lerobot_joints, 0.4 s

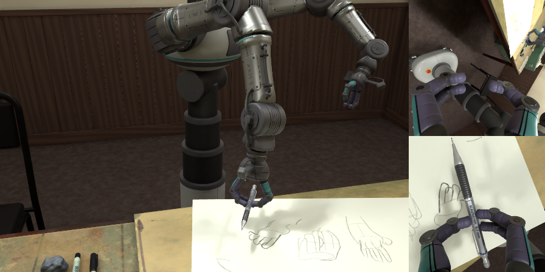R joints 115 11 -20 89 2 -22 152, 338 -358 62, -2 -22 -97, -99 -14 5, 6, tips 0 -11 84, 8 4 86, -8 7 83. L joints 110 20 21 69 17 -61 61, 390 111 140, -17 -69 -71, -12 -70 71, 24, tips 0 18 84, 8 -17 85, -8 -17 85. Torso joints 306. Camera 602 -916 484, -50 76 -41, 84 55 0
{"right_j1.pos": 114.5, "right_j2.pos": 11.4, "right_j3.pos": -19.8, "right_j4.pos": 89.2, "right_j5.pos": 1.9, "right_j6.pos": -22.3, "right_j7.pos": 151.8, "right_grip.pos": 7, "right_thumb_x.pos": 0.0, "right_thumb_y.pos": -11.1, "right_thumb_z.pos": 83.8, "right_index_x.pos": 7.6, "right_index_y.pos": 4.1, "right_index_z.pos": 85.7, "right_middle_x.pos": -7.6, "right_middle_y.pos": 7.5, "right_middle_z.pos": 83.2, "left_j1.pos": 110.1, "left_j2.pos": 20.4, "left_j3.pos": 20.8, "left_j4.pos": 69.3, "left_j5.pos": 16.8, "left_j6.pos": -61.4, "left_j7.pos": 61.1, "left_grip.pos": 29, "left_thumb_x.pos": 0.0, "left_thumb_y.pos": 18.1, "left_thumb_z.pos": 84.2, "left_index_x.pos": 7.6, "left_index_y.pos": -17.1, "left_index_z.pos": 84.6, "left_middle_x.pos": -7.6, "left_middle_y.pos": -17.1, "left_middle_z.pos": 84.6, "t1.pos": 306.5}

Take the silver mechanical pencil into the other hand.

{"right_j1.pos": 124.8, "right_j2.pos": 7.4, "right_j3.pos": -8.9, "right_j4.pos": 103.8, "right_j5.pos": 2.6, "right_j6.pos": -12.4, "right_j7.pos": 145.9, "right_grip.pos": 0, "right_thumb_x.pos": 0.0, "right_thumb_y.pos": -5.5, "right_thumb_z.pos": 80.1, "right_index_x.pos": 7.6, "right_index_y.pos": -2.9, "right_index_z.pos": 81.9, "right_middle_x.pos": -7.6, "right_middle_y.pos": 5.3, "right_middle_z.pos": 82.1, "left_j1.pos": 110.1, "left_j2.pos": 20.4, "left_j3.pos": 20.8, "left_j4.pos": 69.3, "left_j5.pos": 16.9, "left_j6.pos": -61.5, "left_j7.pos": 61.1, "left_grip.pos": 29, "left_thumb_x.pos": 0.0, "left_thumb_y.pos": 18.6, "left_thumb_z.pos": 84.1, "left_index_x.pos": 7.6, "left_index_y.pos": -17.3, "left_index_z.pos": 84.7, "left_middle_x.pos": -7.6, "left_middle_y.pos": -17.3, "left_middle_z.pos": 84.7, "t1.pos": 306.5}
